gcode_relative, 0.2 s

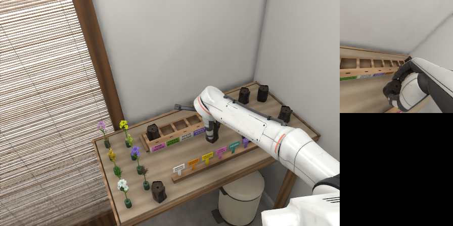R 573 15 130, 0 -1 -100, 78 -63 0, 41, tips 21 34 176, 34 98 178, 8 96 178, -14 60 80, -31 59 73. Base. Camera -79 356 918, 70 -19 -68, -33 -94 -8

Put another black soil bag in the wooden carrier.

G91 G1 X15.2 Y35.5 Z1.9 A0.3 B-0.2 C7.8 S26.5
